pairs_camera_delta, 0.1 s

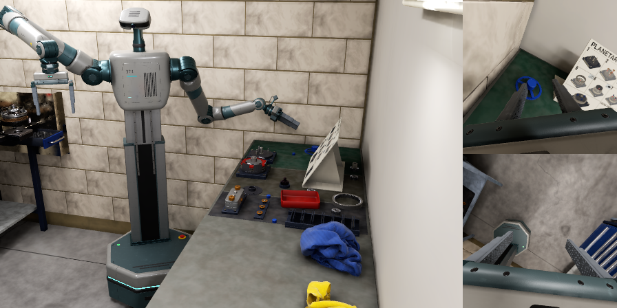R -747 -183 1857, 0 94 34, -97 8 -23, 128. L 388 -170 2600, 85 51 -11, 2 -23 -97, 60. Base. Camera 880, 1 -94 -34

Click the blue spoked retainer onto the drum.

R: position x=+0 y=+0 z=+0 rotation rx=-0.1 ry=+0.0 rz=+0.0 | L: position x=+26 y=+5 z=-5 rotation rx=+4.9 ry=-3.7 rz=+11.0 | base forward=+0 left=+0 turn_left=+0.0
